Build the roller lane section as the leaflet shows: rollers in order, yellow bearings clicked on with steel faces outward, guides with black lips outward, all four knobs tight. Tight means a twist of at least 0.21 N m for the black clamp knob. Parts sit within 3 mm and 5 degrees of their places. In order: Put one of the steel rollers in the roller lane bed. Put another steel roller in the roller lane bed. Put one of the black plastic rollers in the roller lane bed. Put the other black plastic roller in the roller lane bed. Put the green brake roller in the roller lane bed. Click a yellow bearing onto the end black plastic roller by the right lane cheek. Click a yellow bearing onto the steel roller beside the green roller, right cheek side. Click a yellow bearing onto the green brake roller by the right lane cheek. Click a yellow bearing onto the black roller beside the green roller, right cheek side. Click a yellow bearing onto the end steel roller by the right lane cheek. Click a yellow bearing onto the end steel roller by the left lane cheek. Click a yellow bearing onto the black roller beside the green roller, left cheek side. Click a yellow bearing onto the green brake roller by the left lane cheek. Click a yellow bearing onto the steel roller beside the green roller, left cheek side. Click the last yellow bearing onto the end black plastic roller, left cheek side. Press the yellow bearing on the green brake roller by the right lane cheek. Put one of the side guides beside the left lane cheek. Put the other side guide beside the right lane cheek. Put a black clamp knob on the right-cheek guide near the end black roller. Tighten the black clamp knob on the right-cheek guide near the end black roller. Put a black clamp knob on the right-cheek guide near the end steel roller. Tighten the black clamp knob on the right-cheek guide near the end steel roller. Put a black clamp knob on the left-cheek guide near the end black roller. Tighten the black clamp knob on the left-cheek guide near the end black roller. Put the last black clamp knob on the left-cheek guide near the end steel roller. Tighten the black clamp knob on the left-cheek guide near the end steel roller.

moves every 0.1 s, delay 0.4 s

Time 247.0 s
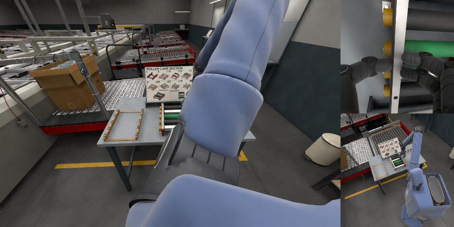C537 R530638445485599500401485494013t500481658i515516659m485516659e565466375 E426537

R500501497
R501502497
R501502498
R501502499
hold
R500503499
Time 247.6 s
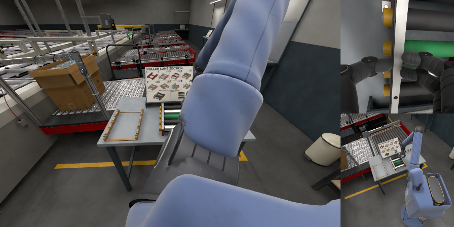C537 R530638445485599500401485494013t500480658i515516659m485516659e565466375 E426537

R500505498
R500498499
hold
R500499499
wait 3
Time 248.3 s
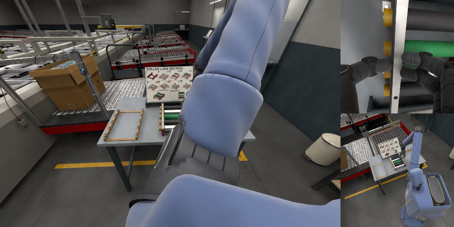C537 R530638445485599500401485494013t500480658i515516659m485516659e565466375 E426537

R499495497
R499491496500500499500
hold
hold
hold
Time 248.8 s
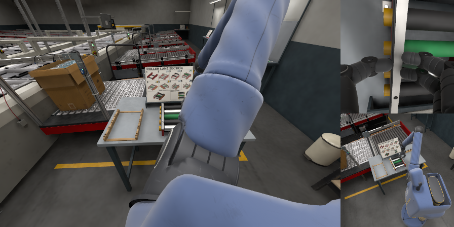C537 R530638445485599500401485494013t500480658i515516659m485516659e565466375 E426537

Rt500515491i500486492
hold
hold
R499497499
